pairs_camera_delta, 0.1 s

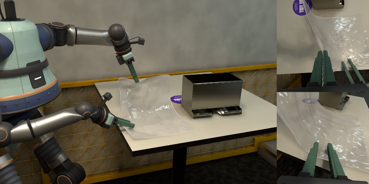R -38 134 1230, 71 28 64, 57 29 -77, 24. L -10 -55 1279, 34 81 49, 30 40 -87, 2. Camera 1322, 1 -94 -35

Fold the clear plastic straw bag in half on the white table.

R: position x=-1 y=+5 z=+1 rotation rx=-0.4 ry=-0.2 rz=+0.6 grip=+1 | L: position x=+15 y=+10 z=-46 rotation rx=+3.0 ry=-0.3 rz=+0.9 grip=+2
